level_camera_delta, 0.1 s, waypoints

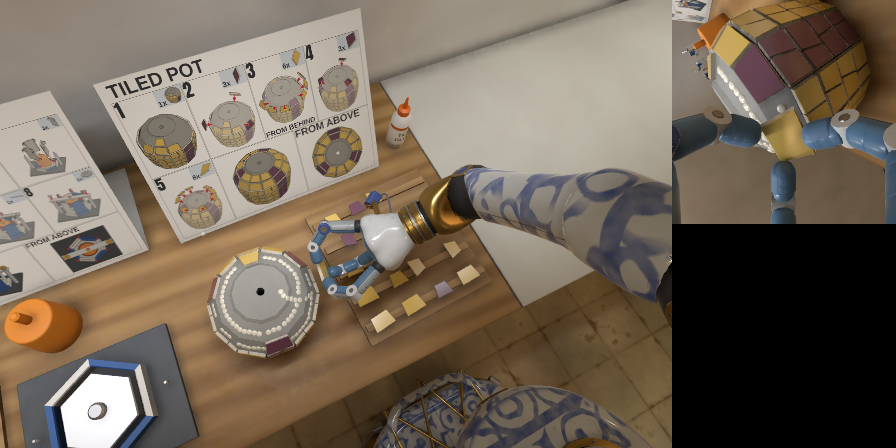R 11 593 176, -81 49 -33, 57 50 -66, 30, tips 0 -25 133, 19 11 133, -18 10 132. Base. Camera 713, 5 91 40, 100 -5 0

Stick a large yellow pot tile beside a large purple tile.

R492503497501499499485t500506497i493494496m505497497 B500500500
